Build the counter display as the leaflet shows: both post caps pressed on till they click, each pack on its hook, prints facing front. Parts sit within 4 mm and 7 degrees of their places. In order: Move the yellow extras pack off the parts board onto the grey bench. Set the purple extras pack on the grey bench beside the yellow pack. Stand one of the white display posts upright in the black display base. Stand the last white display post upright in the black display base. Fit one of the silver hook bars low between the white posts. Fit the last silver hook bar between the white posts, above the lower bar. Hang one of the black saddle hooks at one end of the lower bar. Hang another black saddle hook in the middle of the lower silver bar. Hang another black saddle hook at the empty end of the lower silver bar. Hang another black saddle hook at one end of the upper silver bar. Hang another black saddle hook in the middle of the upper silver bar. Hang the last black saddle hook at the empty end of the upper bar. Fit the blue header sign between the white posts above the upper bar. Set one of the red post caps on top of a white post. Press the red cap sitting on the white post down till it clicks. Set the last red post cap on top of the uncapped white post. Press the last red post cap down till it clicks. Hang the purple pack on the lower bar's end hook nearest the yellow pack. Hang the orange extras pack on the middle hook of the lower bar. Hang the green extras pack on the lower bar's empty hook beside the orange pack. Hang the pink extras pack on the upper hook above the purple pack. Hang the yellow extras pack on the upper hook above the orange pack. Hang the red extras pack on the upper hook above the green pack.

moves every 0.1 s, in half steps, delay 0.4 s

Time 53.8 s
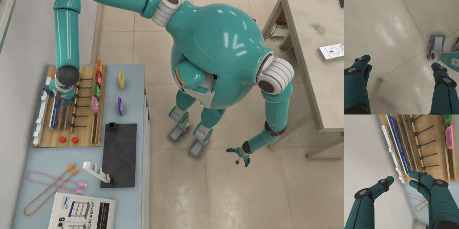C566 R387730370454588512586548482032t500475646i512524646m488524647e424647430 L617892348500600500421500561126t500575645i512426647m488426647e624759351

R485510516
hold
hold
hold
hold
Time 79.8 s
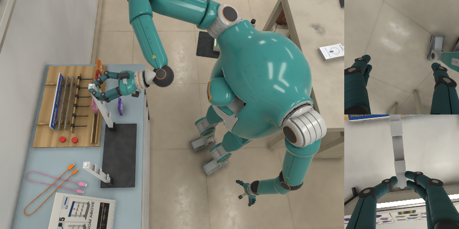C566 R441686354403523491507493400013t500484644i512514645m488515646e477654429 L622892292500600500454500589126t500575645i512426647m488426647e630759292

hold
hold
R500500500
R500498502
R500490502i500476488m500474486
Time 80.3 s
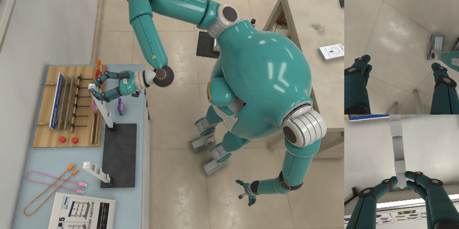C566 R441686355403523492507494400013t500484644i512514645m488515646e477654429 L622892292500600500454500589126t500575645i512426647m488426647e630759292

R500482500
R502474500
R502478502 L500500500
R502492502
R500508502
R500514500
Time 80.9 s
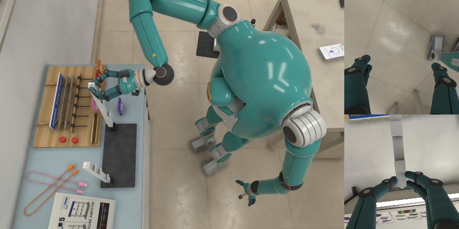C566 R441683355403523492507494400013t500484644i512514645m488515645e477652430 L622892292500600500454500589126t500575645i512426647m488426647e630759292

R500510500
hold
R500502500
hold
hold
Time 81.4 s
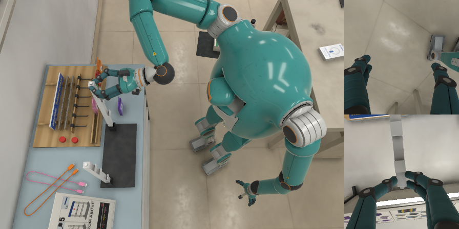C566 R441683355403523492507494400013t500484644i512514645m488515645e477653430 L622892292500600500454500589126t500575645i512426647m488426647e630759292

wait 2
R502504502
R502508502
R500510502
R500510500
R500510500
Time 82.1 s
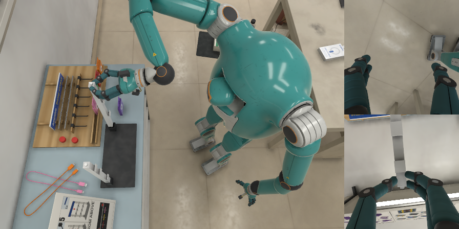C566 R442684355403523492507494400013t500484644i512514645m488515645e477653430 L622892292500600500454500589126t500575645i512426647m488426647e630759292

R502510498
R500514498
R498500502
hold
R500500502
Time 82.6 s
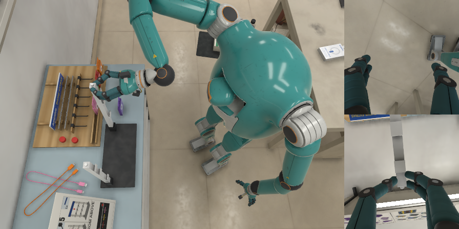C566 R442686355403523492507494400013t500484644i512514645m488515645e476654429 L622892292500600500454500589126t500575645i512426647m488426647e630759292

hold
hold
hold
hold
R500498500
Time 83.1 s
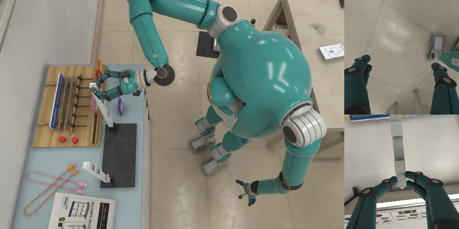C566 R442686356403523492507494400013t500484644i512514645m488515645e476654430 L622892292500600500454500589126t500575645i512426647m488426647e630759292

R500496500
R502494500
R504496500
R504504500
R502510498 L500500500
R500510498
R500510500
R498510500
